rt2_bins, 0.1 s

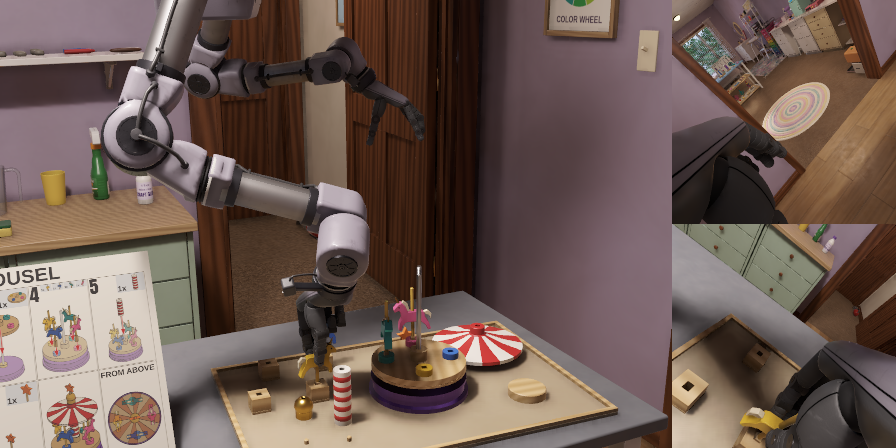R 152 -298 82, 2 -6 -100, -29 95 -6, 7, tips 15 34 124, 21 55 126, 5 56 125, -11 40 62, -27 38 56. L 359 351 311, 7 0 -100, -100 -2 -7, 96, tips 15 12 123, 26 -105 124, 5 -106 125, -16 -106 122, -40 -102 103. Base. Camera 140 -1402 612, 4 96 -28, 100 -5 -2

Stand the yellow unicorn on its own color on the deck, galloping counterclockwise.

0 128 128 128 128 128 128 255 128 128 128 128 128 128 128 128 128 128 128 127 128 128 127 128 128 128 128 128 128 0 128 128 128 128 128 128 128 128 128 128 128 128 128 128 128 128 128 128
